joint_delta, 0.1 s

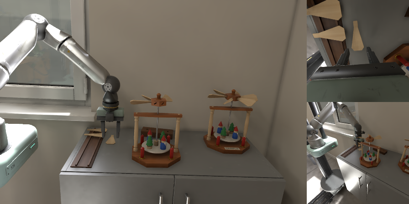R joints -84 55 -59 115 64 51 79, 397 294 40, 0 0 -100, 100 1 0, 51. Torso joints 525. Camera 521 -693 492, 5 96 -29, 100 -4 5

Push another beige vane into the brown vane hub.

R502503504500503497499500
